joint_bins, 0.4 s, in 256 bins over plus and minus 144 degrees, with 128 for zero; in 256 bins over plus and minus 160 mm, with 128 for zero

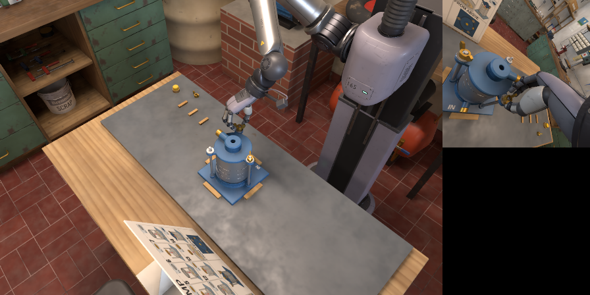R joints 149 42 35 125 -98 -66 102, 468 -167 1038, -1 1 -100, 87 -50 -1, 19, tips 11 24 105, 20 54 105, 5 56 106, -8 34 56. Torso joints 783. Base. Camera 937 292 1755, -41 -47 -78, -73 68 -3

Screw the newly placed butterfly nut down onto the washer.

128 124 130 123 135 122 135 40 130 129 128 128 128 128 128 127 127 128 128 128 127 128 128 128
